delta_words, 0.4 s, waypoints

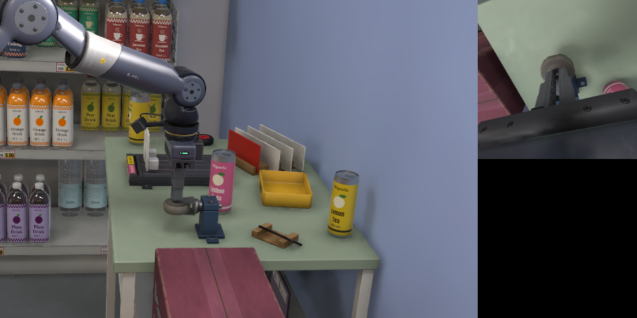R -76 622 1497, -1 100 -1, -20 0 98, 8. Base. Camera 712, 3 34 94, 100 -8 0

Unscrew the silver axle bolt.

R right 1 away 1 tipaway 1 ccw 52 close 8 B500500500
